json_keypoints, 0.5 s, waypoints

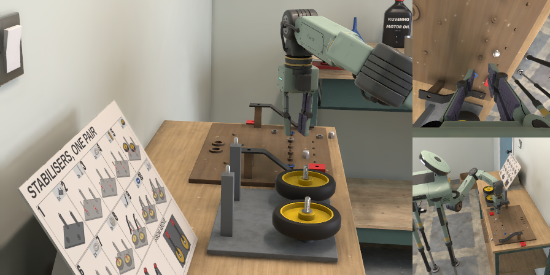R 595 -116 103, 0 1 -100, -97 -24 0, 28. Base. Camera 785 1391 551, 2 -95 -30, -100 -2 0
{"arm": {"points": [595.7, -117.2, 223.0, 618.7, -110.8, 103.0, 572.3, -122.2, 103.0]}, "base": [0.0, 0.0, 0.000]}

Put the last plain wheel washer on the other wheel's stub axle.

{"arm": {"points": [586.9, -255.9, 188.6, 609.5, -250.2, 68.5, 563.2, -261.6, 68.7]}, "base": [-0.5, 0.0, 0.000]}
